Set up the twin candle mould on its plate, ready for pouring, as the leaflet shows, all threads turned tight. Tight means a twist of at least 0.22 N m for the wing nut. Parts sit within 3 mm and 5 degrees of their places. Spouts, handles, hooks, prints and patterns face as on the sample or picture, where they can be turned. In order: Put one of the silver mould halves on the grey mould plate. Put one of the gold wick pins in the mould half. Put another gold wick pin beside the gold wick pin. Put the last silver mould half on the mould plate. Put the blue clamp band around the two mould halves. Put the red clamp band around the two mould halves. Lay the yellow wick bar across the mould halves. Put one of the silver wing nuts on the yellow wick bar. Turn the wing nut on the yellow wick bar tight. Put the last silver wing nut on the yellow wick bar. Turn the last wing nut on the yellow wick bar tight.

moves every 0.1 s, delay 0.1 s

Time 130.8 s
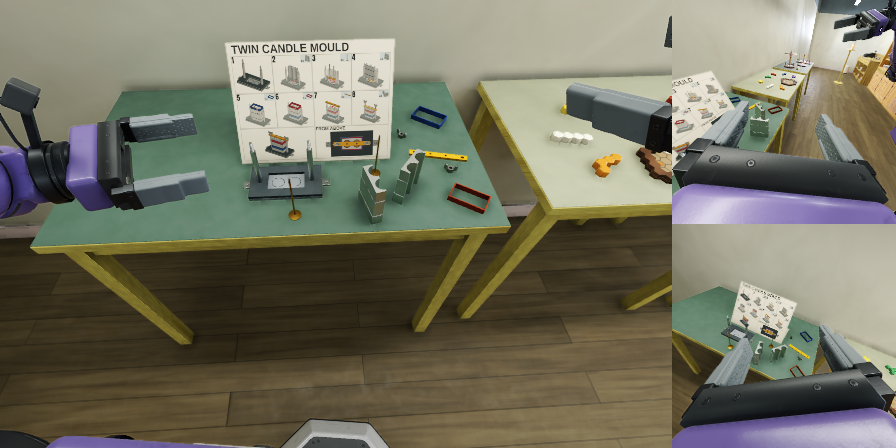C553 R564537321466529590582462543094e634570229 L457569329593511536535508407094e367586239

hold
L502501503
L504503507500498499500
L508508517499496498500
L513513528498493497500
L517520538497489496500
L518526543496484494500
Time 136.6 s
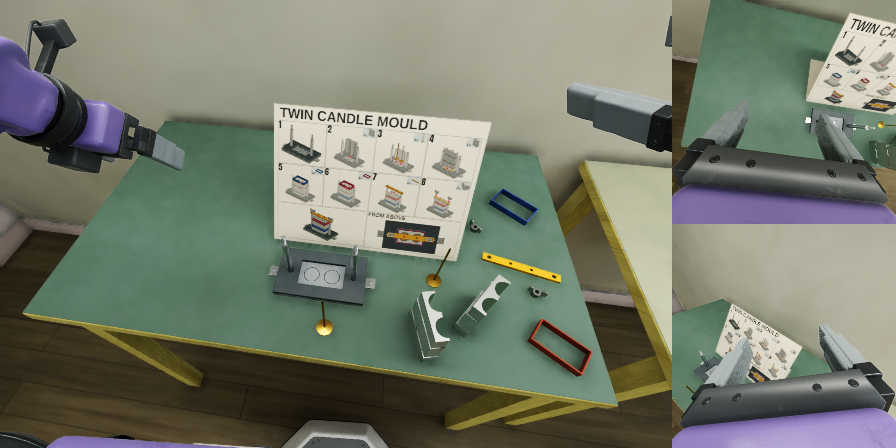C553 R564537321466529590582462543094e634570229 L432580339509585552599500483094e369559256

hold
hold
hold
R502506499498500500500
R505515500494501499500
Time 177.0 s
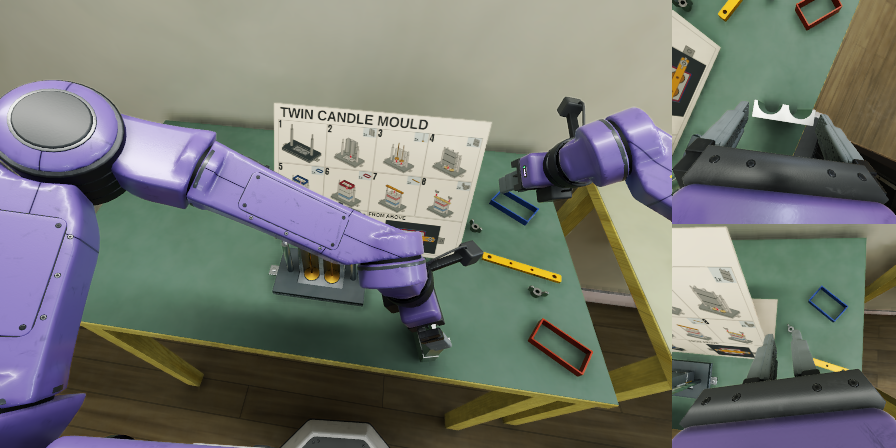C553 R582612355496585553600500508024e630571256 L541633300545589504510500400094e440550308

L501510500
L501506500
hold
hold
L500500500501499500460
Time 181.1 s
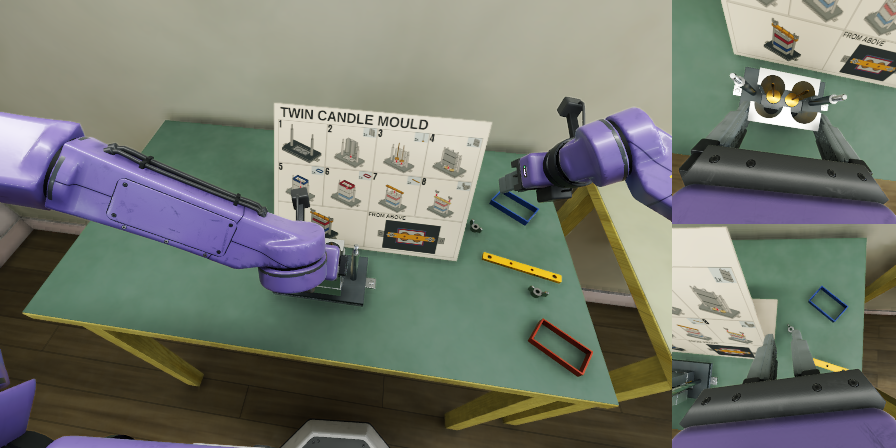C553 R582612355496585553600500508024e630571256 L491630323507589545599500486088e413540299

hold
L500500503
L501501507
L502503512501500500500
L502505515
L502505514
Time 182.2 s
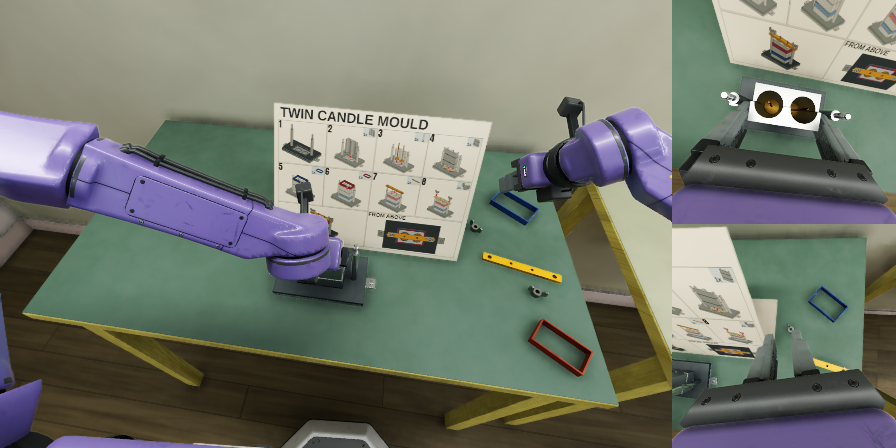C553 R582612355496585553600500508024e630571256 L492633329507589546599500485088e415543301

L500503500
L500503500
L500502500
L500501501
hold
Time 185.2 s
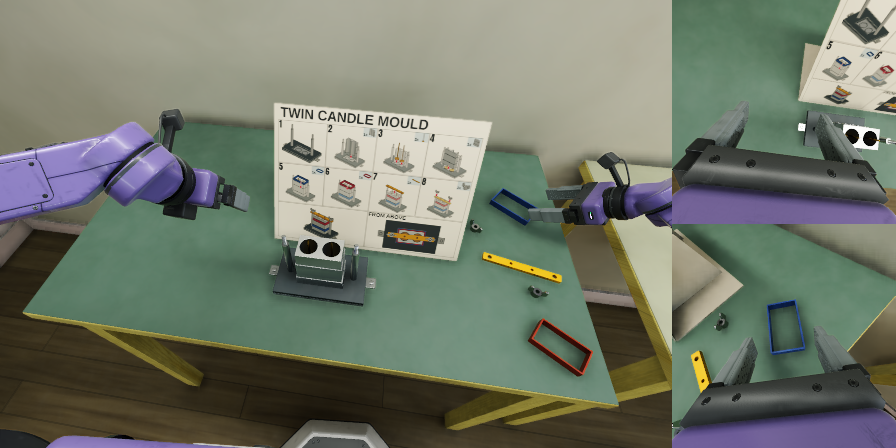C553 R620647373448567553572500569080e624587267 L445611346510586550598499482094e375552266

L471502512502500501500
L481502508
L490501505
L496500502500500500500
hold
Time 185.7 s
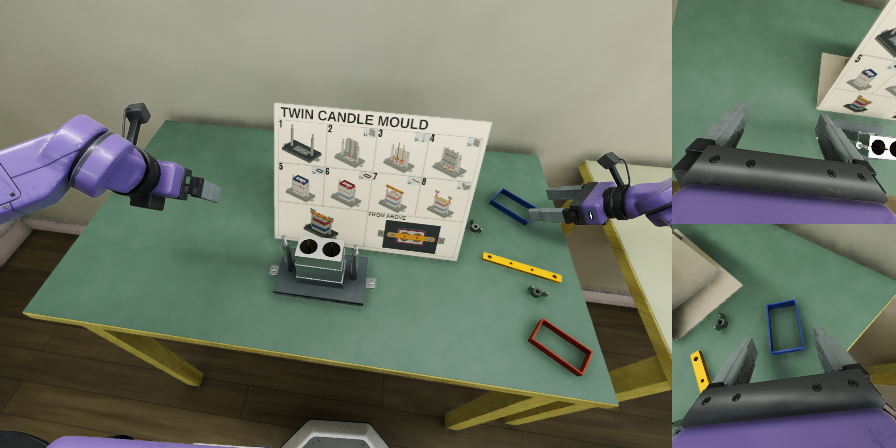C553 R620647373448567553572500569080e624587267 L433612351510585552598500482094e371559261

hold
hold
R499504501
R497509503
R495515504
R494519506
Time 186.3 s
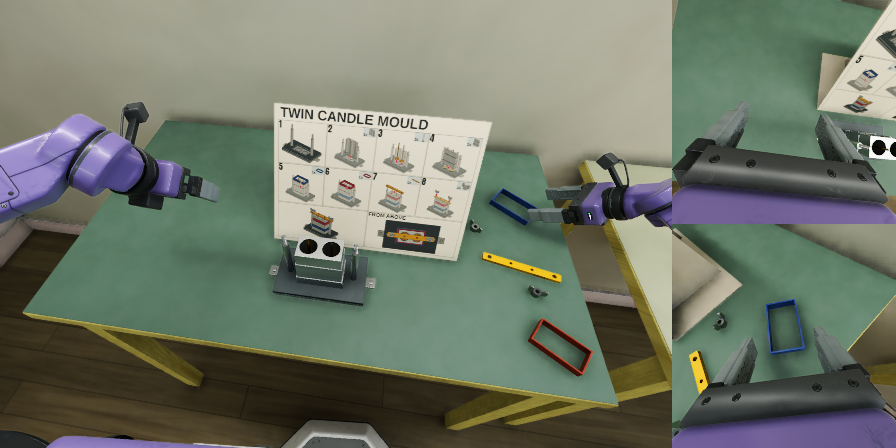C553 R620648373449567553572500569080e623587267 L432612351510585552598500482094e370559261

R495520505
R495518505
R497514503
R498510502
hold
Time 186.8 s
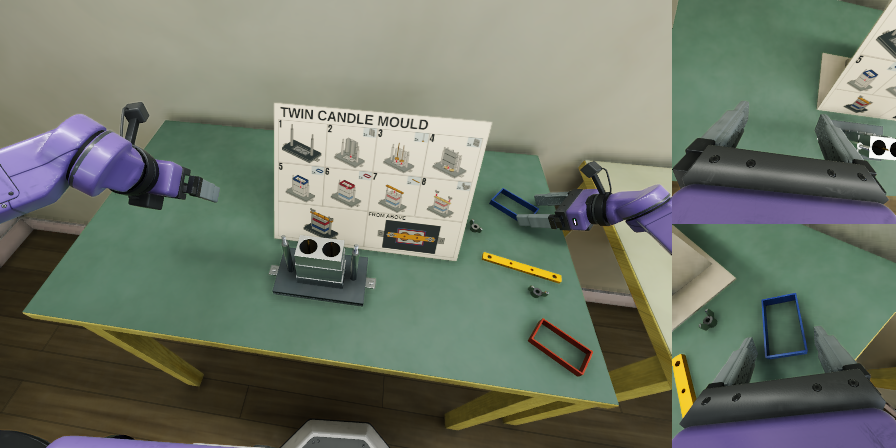C553 R617656375448567553572500569080e620591271 L432612351510585552598500482094e370559260

hold
hold
R500500500500500500460
R500500500500500500460
R500500500500500500460
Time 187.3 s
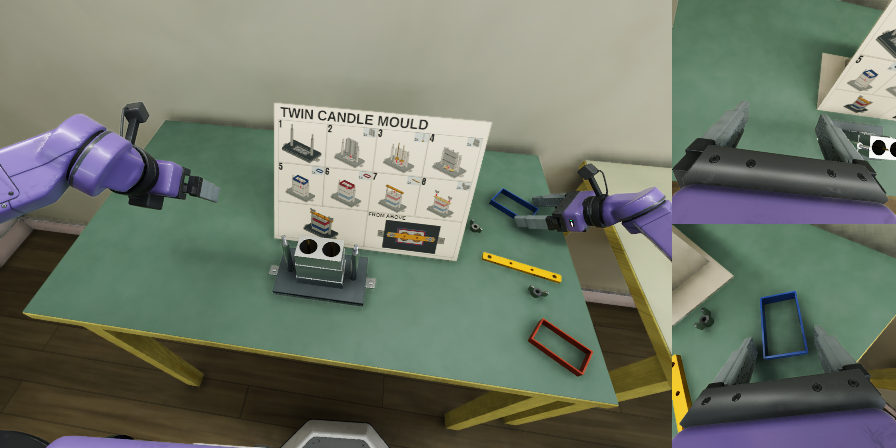C553 R617657376448567553572500569078e619592272 L432612351510585552598500482094e370559261

R500500500500500500490
R500500500500500500490
R500500500500500500490
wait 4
R498494498 L502502498501503500480
R496486496500499500500 L505503495501507500500
R490472488501497500500 L510506489503513499500
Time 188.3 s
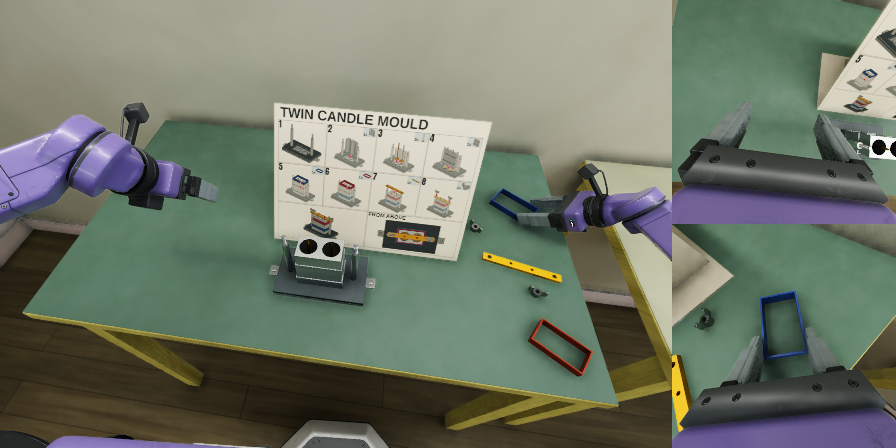C553 R617657375448567553572500569058e619591271 L433612351510585552598500480075e370559260

R483459480501495500500 L514508484503518499500
R475450471500493500500 L517510480504521498500
R471445466500492500500 L518511478504523498500
R468445464500491501500 L519512479504524498500
R467444463500491501500 L519512480504524498500
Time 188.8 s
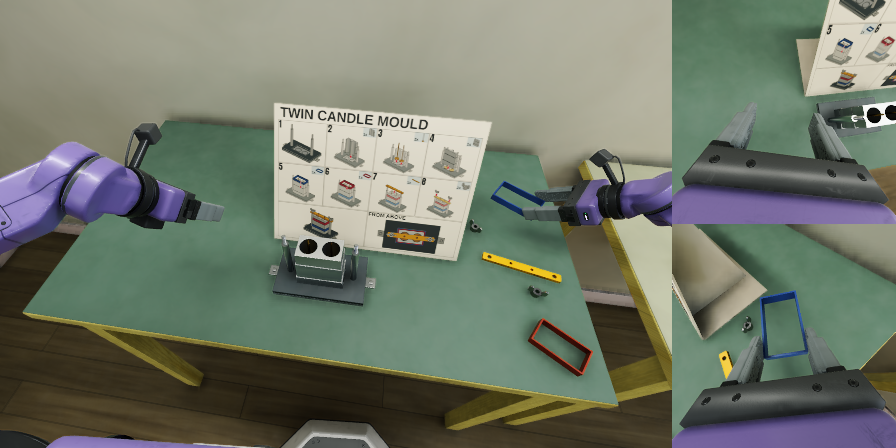C553 R610641368446567550568499574058e628583260 L438615345524582552591500458074e368567255

R467445463500491501500 L521512483504524497500
R467445463499491501500 L522512486504524497500
R467445463500491501500 L524512490503524496500
R466446464500491501500 L525513493503524496500
R464451466500491500500 L526513496503523496500
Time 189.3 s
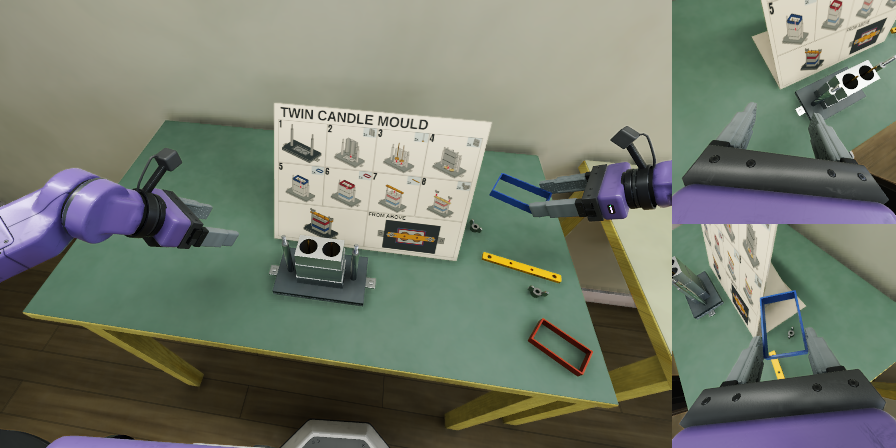C553 R597618352440567543558500581058e633575245 L447620338544578544571500429074e367573251

R459459470499491500500 L526513497503523496500
R452471475499491500500 L527513498502524496500
R445482480499491501500 L527513499502524496500
R438495485500491501500 L527513499502524495500
R433503489500491501500 L526513498502524495500
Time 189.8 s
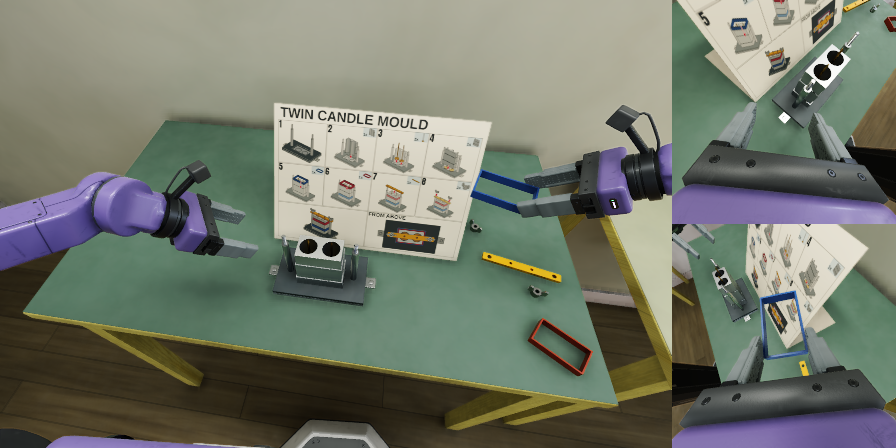C553 R576602340435567534547500588058e634572239 L459627337562574527539500408074e370564261

R430509492500492501500 L526512498501524495500
R429511493500492500500 L526512497501524495500
R429512493500492500500 L525512497501523495500
R429512493500491500500 L524512497501522495500
R429511492500491501500 L521510497500519496500
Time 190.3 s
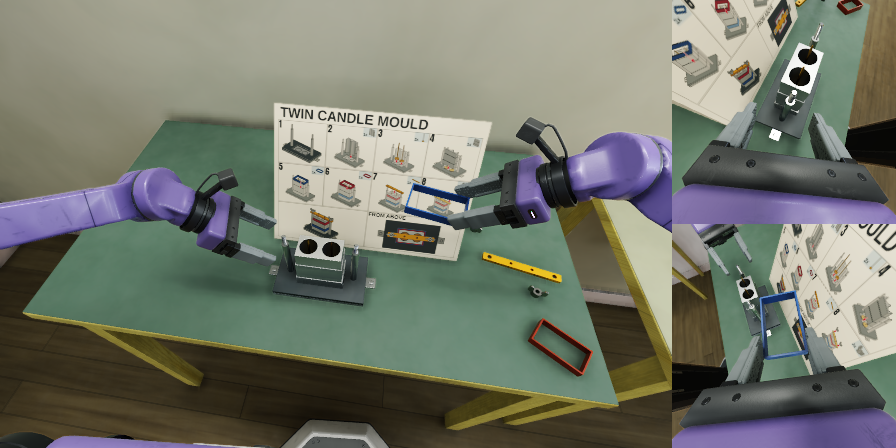C553 R547606336431568526536500593058e632573250 L470632336573569504506500400074e376562275

R429511492501491501500e481516545 L517508498500516497500e510504517
R429512492500492501500 L512506498500512498500e512504517
R430512493500492500500 L508504498500508498500
R434513494500493500500 L504502499
R440515494501493500500e470511540
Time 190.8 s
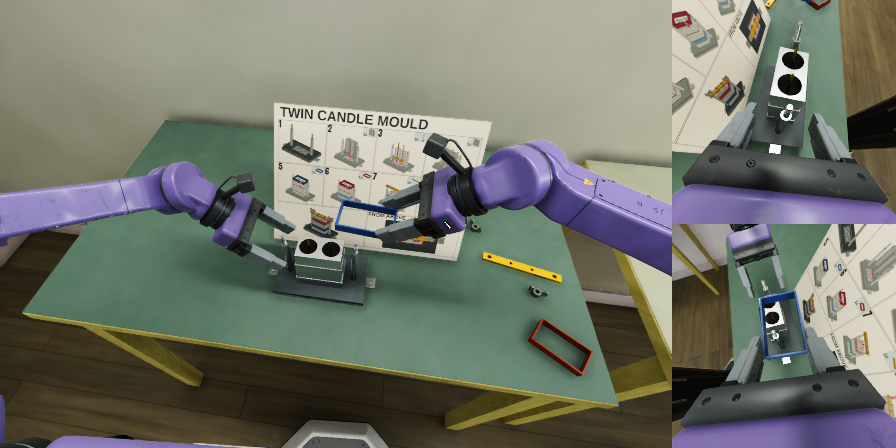C553 R520611333428567518525500597058e624577269 L476635335574566490487500401074e382565284

R452516495501494501500
R464516496501495501500
R479514498500496501500
R490512499
R497508500
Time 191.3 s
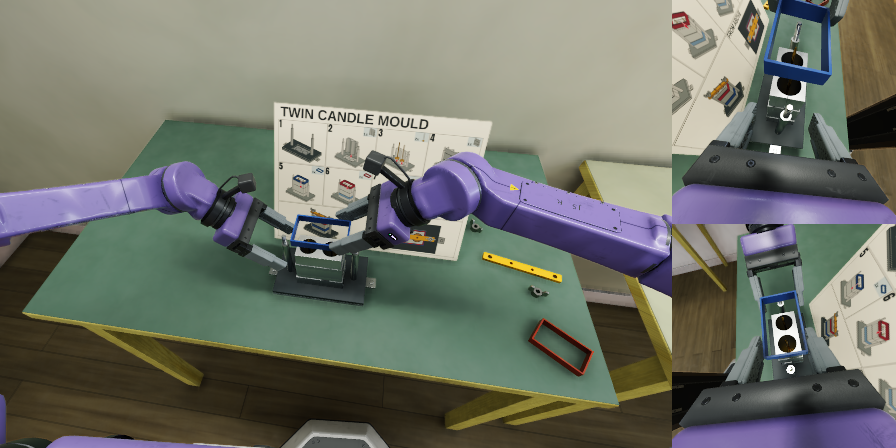C553 R500618331427567511515500599058e613580282 L477635335575565489486500401074e383565285

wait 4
R500499500
hold
hold
hold
R500503500 L501500500
R500508500499500500500 L502500500
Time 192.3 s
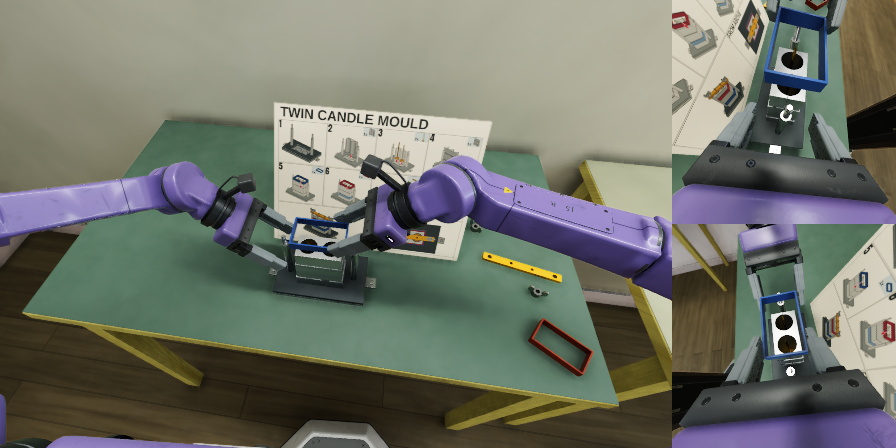C553 R500619331427567511515500599058e613581283 L477635335575565489486500401074e383565285

R500516501497500501500 L503501499
R500522501496500501500 L505501499
R500527501495500501500 L506502499
R500528501495500501500 L506502499
R500527501495500501500 L506502499
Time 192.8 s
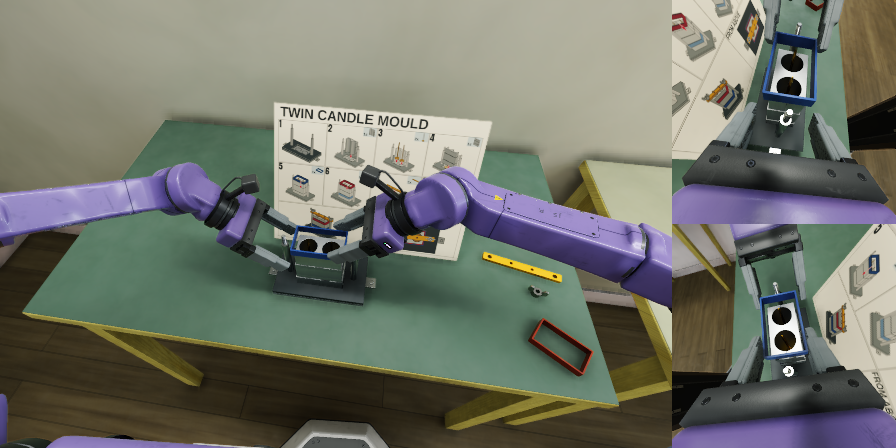C553 R500627332426567508515505599058e612584283 L478635335575565489486500401074e383565286

R500523502496500501500 L506502499
R500517501 L506501499
R500511501499500500500 L506502499
R501506500 L505502499
L506502499
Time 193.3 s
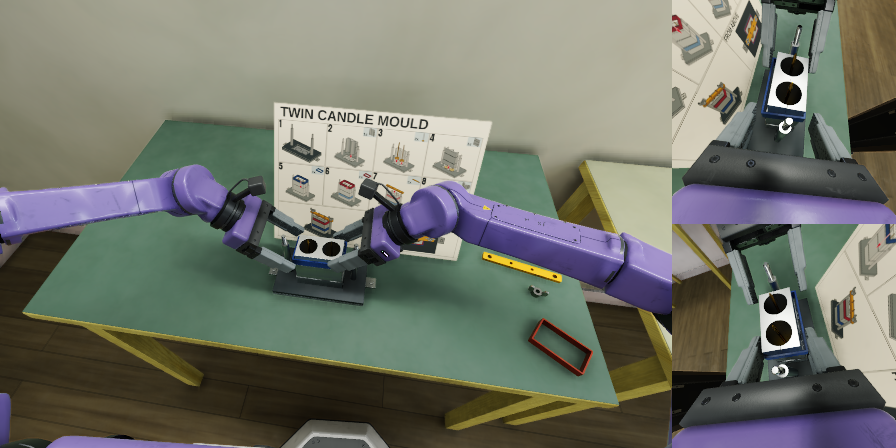C553 R499635332426567505515510598058e610588284 L481636334575565489486500401074e384565287

R500502498 L506502499
R500501497 L506502499
L506502499
R500501497 L506501499
R500502498502500500500 L506501499
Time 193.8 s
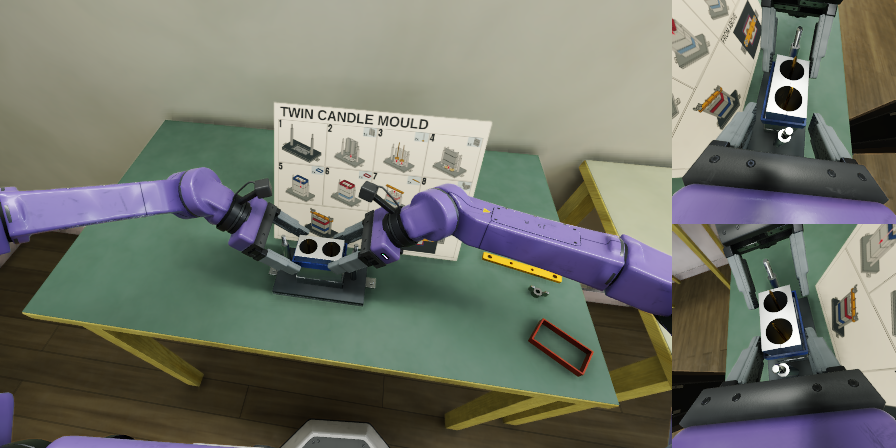C553 R500636331426567505515509598058e610589283 L483637334575565489486500401074e386565288

R500503498504499499500 L505501499
R500505499507499499500 L504501499
R500505500508499498500 L503500499
L502500499
hold
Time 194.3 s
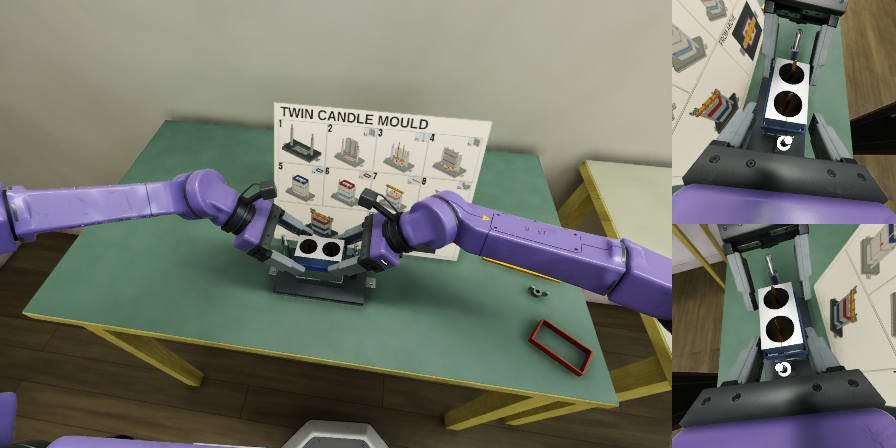C553 R500637331426567510515501599058e611589283 L485637333575565489486500401074e387566289

hold
hold
L500500500500500500460
L500500500500500500460
L500500500500500500460
L500500500500500500490
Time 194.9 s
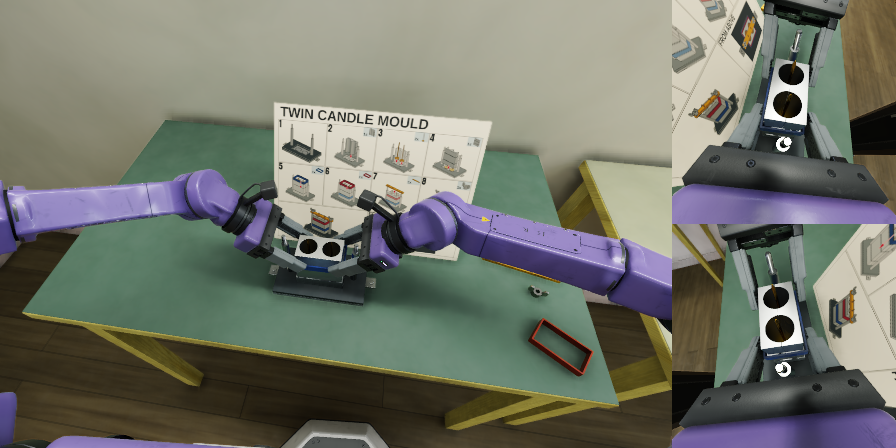C553 R500638331427567511514500599058e611589283 L485638333575565489486500401058e387566290

R500501499 L500501500500500500490
R500503499 L500503500500500500490
R500506499 L500506500
R500510500 L500510500
R500514500 L500514500
R500516500 L500516500
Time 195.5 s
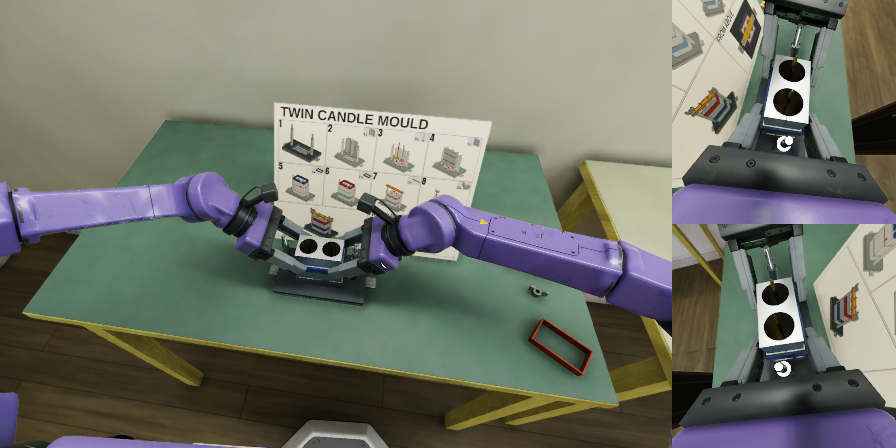C553 R500640331427567511515500599058e611589283 L485640333575565489485500401058e387566290

R500516500 L500516500
R500516500 L500516500
R500516500 L500516500
R500517500 L500517500
R500515500 L500515500
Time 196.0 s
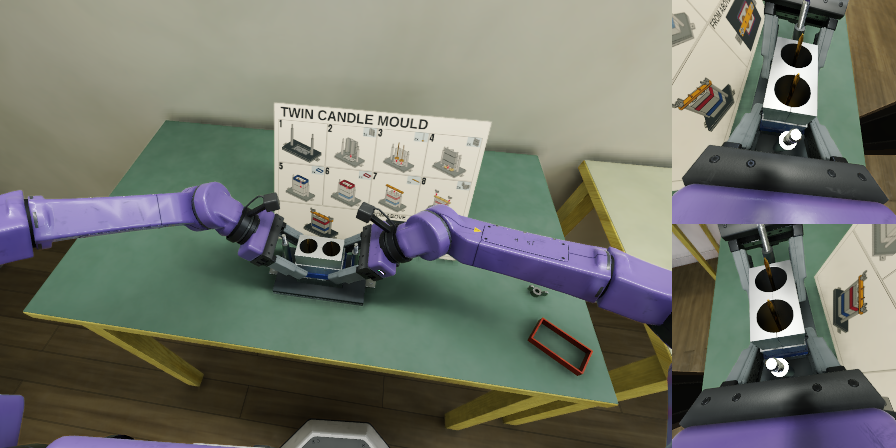C553 R499646332426567511514500599058e610592283 L485646334575565489485500401058e388570292

R500513500 L500513500
R500510500 L500510500
hold
hold
R500506500 L500506500
R500502500500500499516e499501500 L500502500500500501516e501495501
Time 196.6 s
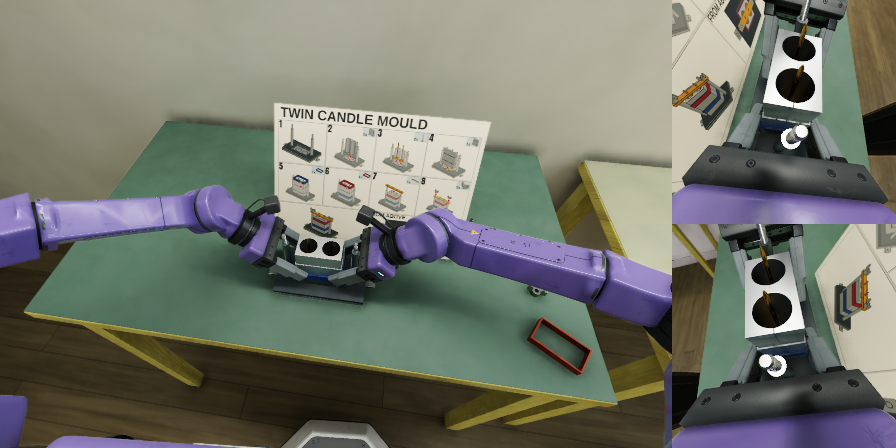C553 R499648333426567511514500599058e609593284 L485648335575565489485500401058e388571293

R500501500 L500501500
hold
hold
R501498499 L500498499
R503496499 L498497500
